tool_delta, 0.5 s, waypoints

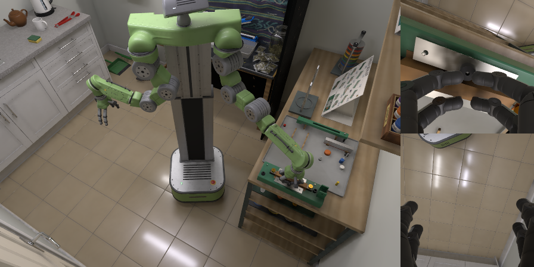R -608 1197 1105, 0 100 0, -29 0 -96, 126, tips 18 -74 147, 18 74 147, -18 74 147, -18 -74 147. L 428 1267 666, 2 99 12, -98 0 18, 9, tips 18 12 130, 18 -12 130, -18 -13 131, -18 12 130. Base. Camera 1341, -3 79 62, 100 4 0

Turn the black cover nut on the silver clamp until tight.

R500500500r500500500 L503511500491500425501t500500500i500500501m500500500r500500500 B500500500
